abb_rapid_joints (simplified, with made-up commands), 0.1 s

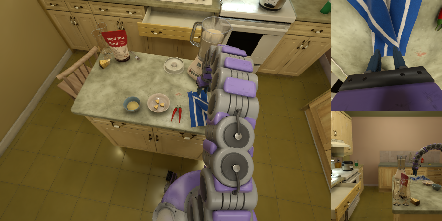R joints -19 21 6 15 -6 18 -23, 645 129 1017, 1 0 -100, -57 82 -1, 34. Torso joints 253. Base. Camera 38 165 1784, 46 16 -87, 32 -95 0
MoveAbsJ [-18.9,21.5,5.8,14.9,-6.3,18.4,-22.7], v10, fine, tool0;
g_MoveTo 34.3;
Set_torso [252.7];
Set_base [0.0,0.0,0.0];

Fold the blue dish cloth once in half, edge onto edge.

MoveAbsJ [-15.6,20.4,6.7,16.6,-8.5,17.4,-36.1], v300, fine, tool0;
Set_base [0.0,0.1,0.0];
